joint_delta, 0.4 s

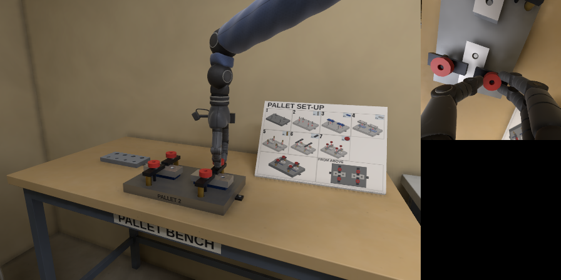R joints 82 70 -100 113 -75 -10 134, 605 -491 960, 0 0 -100, 100 -5 0, 27, tips 0 -26 176, 15 24 178, -15 24 178. Torso joints 869. Base. Camera -187 -543 1239, 96 10 -26, 10 -99 1

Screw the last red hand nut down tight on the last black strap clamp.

R496498507499495502796487t500499500i500501500m500501500 B500500500
